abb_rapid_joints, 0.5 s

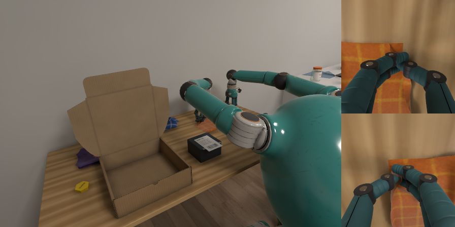R joints 124 35 -82 43 98 -90 -157, 684 -106 830, 0 1 -100, -98 -19 0, 0, tips 0 -3 145, 12 -2 146, -12 4 147. L joints 130 46 -98 69 -79 92 58, 619 167 827, -4 26 -97, 98 17 0, 0, tips 0 4 141, 12 8 141, -12 -1 145. Torso joints 324. Base. Camera -398 628 1362, 89 -25 -39, -30 -95 -9
T_ROB_R: MoveAbsJ [123.8,35.4,-81.8,42.6,98.2,-90.5,-156.7], vmax, fine, tool0;
T_ROB_R: g_MoveTo 0.0;
T_ROB_R: Set_thumb [0.0,-3.4,144.9];
T_ROB_R: Set_index [11.5,-2.1,145.7];
T_ROB_R: Set_middle [-11.5,3.6,147.1];
T_ROB_L: MoveAbsJ [130.1,46.5,-97.5,68.8,-79.2,92.4,57.6], vmax, fine, tool0;
T_ROB_L: g_MoveTo 0.0;
T_ROB_L: Set_thumb [0.0,3.9,141.5];
T_ROB_L: Set_index [11.5,8.4,141.2];
T_ROB_L: Set_middle [-11.5,-1.0,145.3];
Set_torso [324.3];
Set_base [0.0,0.0,0.0];

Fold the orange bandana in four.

T_ROB_R: MoveAbsJ [124.5,36.2,-81.4,43.6,98.3,-91.4,-156.1], vmax, fine, tool0;
T_ROB_R: Set_thumb [0.0,22.9,127.4];
T_ROB_R: Set_index [11.5,-20.9,133.9];
T_ROB_R: Set_middle [-11.5,-19.6,133.6];
T_ROB_L: MoveAbsJ [131.0,47.1,-97.2,69.7,-78.8,93.2,57.9], vmax, fine, tool0;
T_ROB_L: Set_thumb [0.0,-13.7,130.3];
T_ROB_L: Set_index [11.5,17.0,135.4];
T_ROB_L: Set_middle [-11.5,17.6,134.3];
